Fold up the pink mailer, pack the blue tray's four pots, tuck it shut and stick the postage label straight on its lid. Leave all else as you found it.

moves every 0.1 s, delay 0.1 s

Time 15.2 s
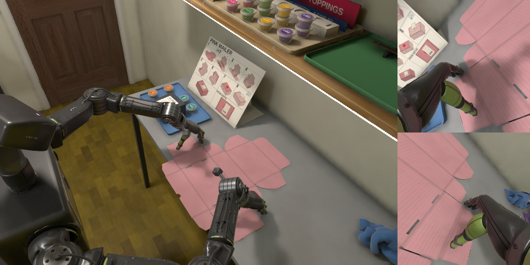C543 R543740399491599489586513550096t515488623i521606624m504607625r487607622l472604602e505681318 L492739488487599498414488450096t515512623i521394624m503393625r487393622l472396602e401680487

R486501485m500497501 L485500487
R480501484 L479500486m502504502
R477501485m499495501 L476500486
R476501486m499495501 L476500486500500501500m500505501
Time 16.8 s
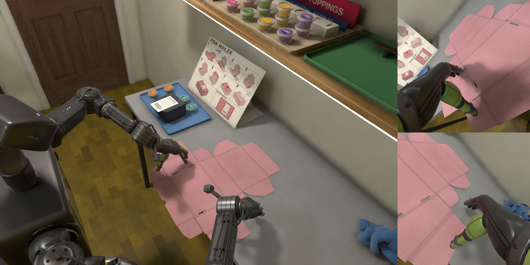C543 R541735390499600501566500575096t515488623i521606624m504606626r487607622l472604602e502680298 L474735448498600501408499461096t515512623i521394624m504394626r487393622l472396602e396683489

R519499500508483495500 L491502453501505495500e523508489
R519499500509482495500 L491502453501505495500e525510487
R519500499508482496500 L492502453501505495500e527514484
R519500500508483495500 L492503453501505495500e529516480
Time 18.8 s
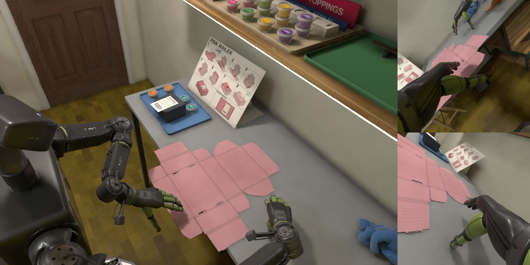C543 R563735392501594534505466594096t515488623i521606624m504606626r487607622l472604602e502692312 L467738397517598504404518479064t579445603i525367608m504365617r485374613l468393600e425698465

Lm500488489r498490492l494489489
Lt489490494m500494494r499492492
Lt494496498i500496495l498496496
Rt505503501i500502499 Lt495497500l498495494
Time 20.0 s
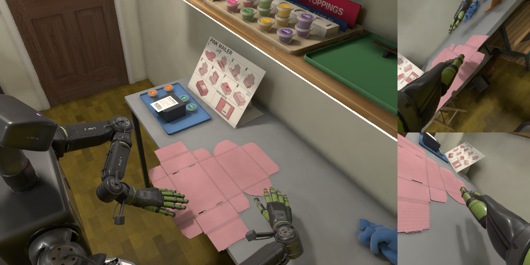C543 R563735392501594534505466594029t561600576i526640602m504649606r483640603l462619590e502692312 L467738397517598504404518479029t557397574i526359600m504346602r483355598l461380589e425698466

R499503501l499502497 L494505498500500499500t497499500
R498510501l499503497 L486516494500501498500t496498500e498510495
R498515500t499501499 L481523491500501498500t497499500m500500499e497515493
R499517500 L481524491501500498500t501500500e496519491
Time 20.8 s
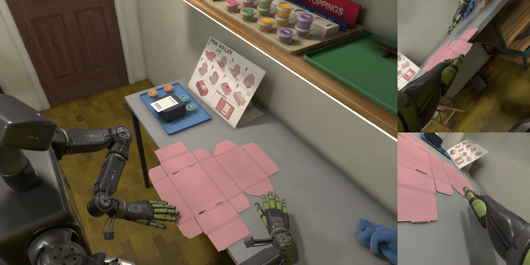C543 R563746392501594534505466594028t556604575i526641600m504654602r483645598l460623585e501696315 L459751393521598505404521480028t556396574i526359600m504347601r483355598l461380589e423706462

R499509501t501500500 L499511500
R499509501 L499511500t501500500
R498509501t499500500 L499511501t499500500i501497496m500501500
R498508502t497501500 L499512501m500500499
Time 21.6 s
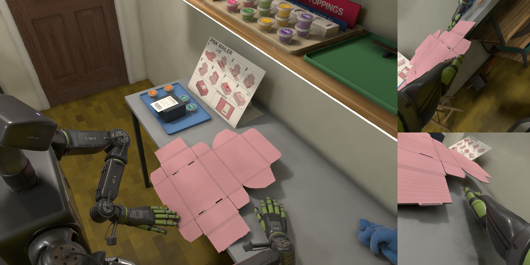C543 R563753393502594534505466594028t555604575i526641600m504654602r483645598l460623585e500699320 L459759393521598505404521480030t556396574i527357597m504345600r483355598l461380588e421710461

Lt500500501m500503503
Lt499499500
Rt502499500 Lt500499500m501502503
R499498501t501500500 L498500502m501502502
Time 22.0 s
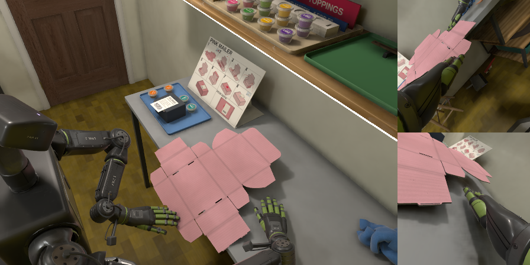C543 R563753393502594534505466594028t556604575i526641600m504654602r483645598l460623585e500699320 L459759393521598505404521480029t557396574i527357597m504347602r483355598l461379588e421710461

Rt499500500 Lt498500500
R498498501t499501500 Lm500501500
Rt498501500 Lt499500500m500501501
Rt498501500 Lt501500500m499502502
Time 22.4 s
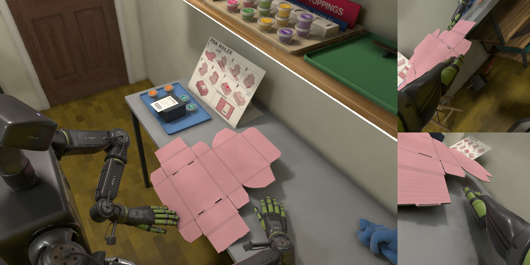C543 R563753393502594534505466594028t555604575i526641600m504654602r483645598l460623585e500699320 L458759393521598505404521480029t555396574i527357597m505347602r483355598l461379588e420710462

R499498502t501500500
R499498511t499500500
R498498521 Lm499501502
R498498525t501500500
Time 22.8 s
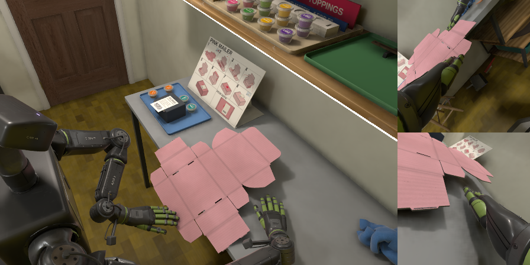C543 R563753396501594534505466594028t555604574i526641600m504654602r483645598l460623585e500699322 L458759393521598505404521480028t556396574i527357597m504348603r483355598l461379588e420710462

R499499524t501500500 Lm500500501
R500499523 Lm500499500
R499499521
R496498515t501500500e494487538 L501493501m499503503
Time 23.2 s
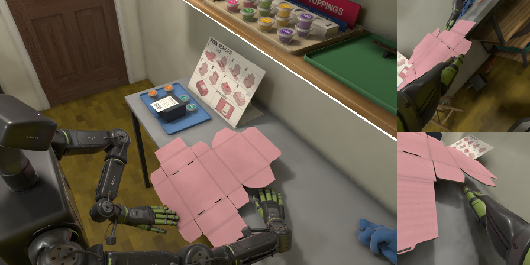C543 R563753408502594535505465594028t556604574i526641600m504654602r483645598l460623585e499694342 L458759393521598505404521480029t556396574i527357597m505347603r483355598l461379588e420710462

L502483502500500499500m499500499e506490503
R499498500t499500500e499498504 L504477503500500498500m499498497
Rt497501500 L506477503500500498500m499495494
Rm500501499 L514481508m500496495
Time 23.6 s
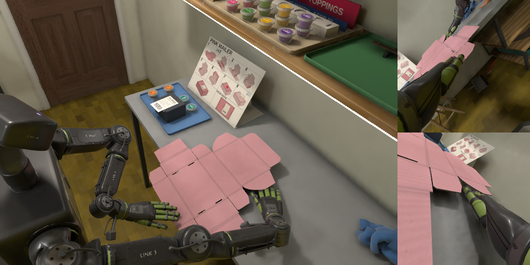C543 R563753410502594535505465594029t557603574i526641600m504653602r483645598l460623585e498692347 L460752394523597505405523480027t556396574i527357597m504350607r483355598l461379588e422707462

Rt499501500 L526487515
Rt501500500m500501498 L533492520m501500500e498480515
Rm500501498 L536495521m501500500e499479514
Rt501500500m500501499 L537496521500500500500e498482511
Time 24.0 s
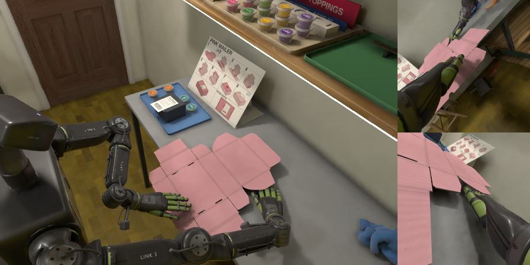C543 R563753409502594534505465594028t555604574i526641600m504654601r483645598l460623585e498692346 L472748401523597505405524480027t556396574i527357597m504350607r483355598l461379588e422700467

Rt501499500m500499501e499498503 L537496522m500500499e498485509
Rt499500500 L530500518499500500500m500500499e498491506
Rt497501500m500499500 L521506513m500495494e498498502
Rt494502500m500499500e500500501 L511510507
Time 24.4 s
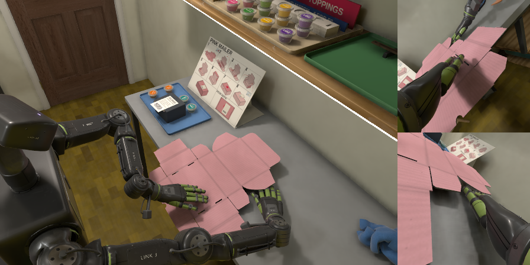C543 R563753410502594535505465594028t556603574i526641600m504653602r483645598l460623585e498692346 L487748410522597505405523480026t556396574i527357597m505353610r483355598l461379588e422694471

Rt498501500 L504513503m500494492
Rt502499500m500501500 L500515501m500496495l500500499
L499517500m499497496
R498498500m500501500 L499514500l500501500
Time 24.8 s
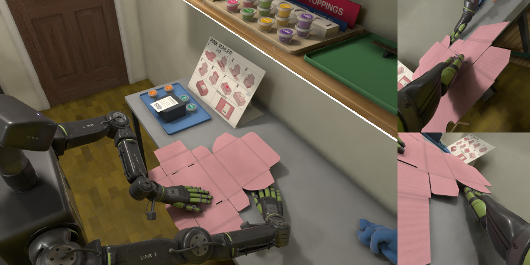C543 R563753409502594534505466594027t554604574i526641600m504653602r483645598l460623585e498692346 L490753411524597505405524480030t556396574i527357597m505346601r483355598l461380589e421696471

R498498500500500500500 Lm499500499l499497496
Rm501499500 Lm500503502r500501501
Rm501500499 Lm500504502l499496495
Ri501503496m501500499 Lr500502502
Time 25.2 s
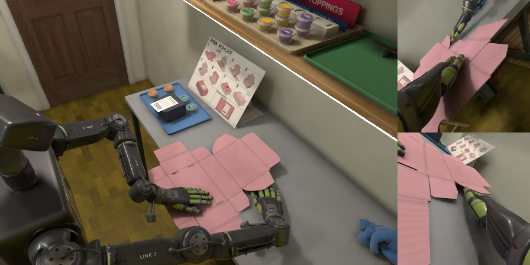C543 R563753409502594534505466594027t555604574i526641600m504651604r483645598l460623585e498692347 L490755411526596505406526480031t556396574i526356595m504344599r482354596l461380589e420698470

Rm500502497 Li501502503m500503501
R500498502501500497500m500502498e502509484 Lm500505504
R499497506503500494500m500503497e504518467 Li501503504m500503503r501503504l500501500
R496497508505500493500 Li501502503m500503504
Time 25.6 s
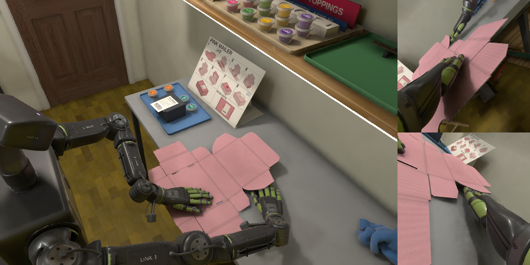C543 R563753410504594535504465594028t555604574i526641600m504653602r483645598l460623585e498693344 L490755411526597505405526480031t556396574i527355595m504345597r482354595l460379587e420698470

R494498509505500493500 Lm501503505r501504504l500498497
R496492510506498489500 Ll499497496
R499482510507494484500 Li500503504m501504505r501504504l499497495
R501473509508491480500t501500500 Li500504504m501504506
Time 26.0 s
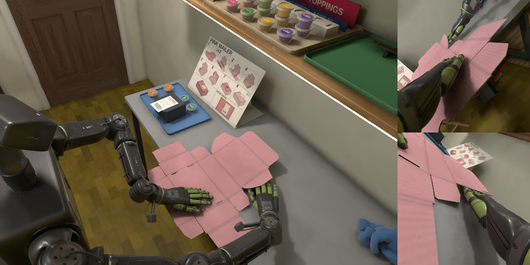C543 R562751415516589542497457590028t555604574i526641600m504654602r483645598l460623585e499700333 L490755411526596505406526480031t556396574i527355595m504345598r482354596l460379588e420698470

R501469508508490479500m502501499 Li500504504m501505506r501504505l500498497
R500468505507489479500 Li501503503
R499466502505488479500t499500500 Li501504504m501504505l500501500
R496464499502487480500 Li501504504m502503504r501504505l499498497
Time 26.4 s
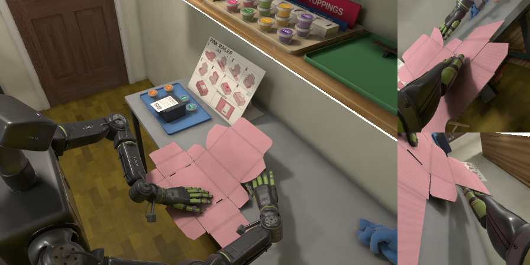C543 R564736418536574557465454582028t556604574i526641601m505653603r483645598l460623585e499701327 L490754411527596506406527479031t556396574i527356596m503345599r482355597l461380589e420698470

R492462495499486484500i500504495m501502497e507485487 Li501505504m502504505
R487463493496486488500i501504494e508481485 Lm502505506
R483465491493487492500i501504493m500502497e508479485 Li500504504
R477470489492488495500t499501499i501504493 Li500502503m503506507r502505505l500498497
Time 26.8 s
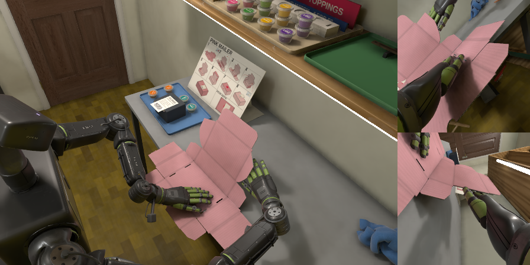C543 R560722415539569561443466574029t558602575i526641601m505654601r483645598l460623585e501696322 L490754411527596506406528479030t556396574i527357596m503344599r482354596l460379588e420698470

R472475487493491496500t495503499i501505492m499500500
R468483486495493497500i501505491m499499502 Li500503504r502506506
R465490484497494497500t495502500i502506490 Li500504505m503507508
R463497483498496498500i503506490e495499466 Li500505506m504507509r502506507
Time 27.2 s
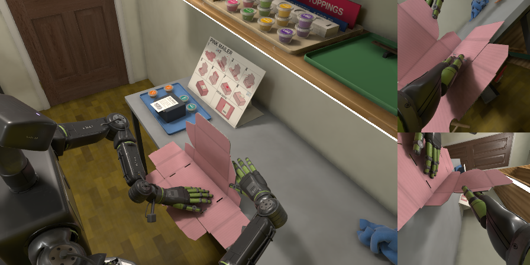C543 R547714408536572560430479568031t562602573i525642598m504654601r483645598l460623585e502691308 L490754411528596506407529479031t556396574i527356596m503344598r481354595l461379588e420698470

R464502484498497498500t492503501i504506491 Lr503506507
R465509484499498497500t490504501i504507489 Lm504509511r503506507
R466515484500500497500t489504501i504502497 Lm504509510r503506506
R471519485500502498500t491503501i503500500 Lm503509509r502504505
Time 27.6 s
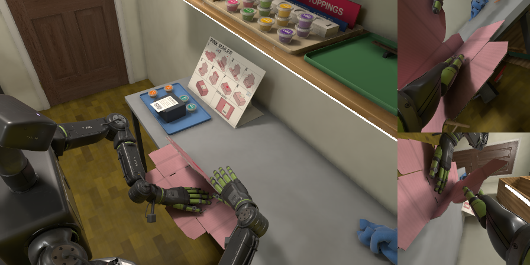C543 R534716401538571560427483566032t557603574i527648588m504654602r483645598l460623585e499692296 L490754411527596506406528479029t556396574i527358598m504346602r483356599l461379588e420698470

R478521489499502499500i502498503 Li500503503m503509509
R484523494497502501500t492503500i502498503 Lm503508508r502503504
R491523498495502504500i502498503 Li500502502m503506506
R496522500494502505500t493502500i502498504e502500503 Lr502505505
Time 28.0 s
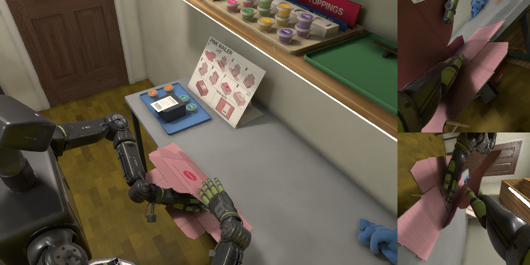C543 R525726396538573557429484568030t552605575i527647590m504654602r483645598l460623585e494695287 L490754411527596506406528479029t556396574i527358598m504347602r483356599l461379588e420698470

R499522501493502506500i502498504 Li499501502m503507507r502506506
R504513503495502504500t497501500i502497505 Lr502505505
R512495507499501501500t500500499i503495506 Li499501502r502504504
R518479509501499498500i504495506 Li500501501
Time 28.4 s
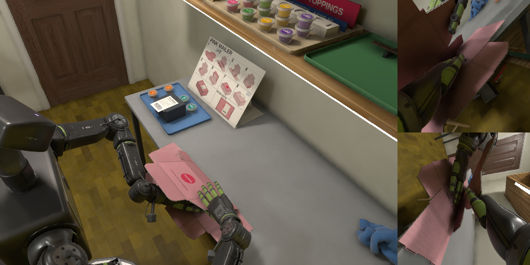C543 R525729397534577554430482569029t550606574i526646593m504654602r483645598l460623585e496695290 L490754411527596506406527479029t556396574i527357598m504347602r483356599l461379588e420698470

R521473510502499497500t501500500i503496505 Lr501503502
R521472510503499497500t502499500i502496505 Li499501501r501502502
R521473511504498498500t503499500i501498503 Li499501500r501502501
R523476512504499499500t502499500
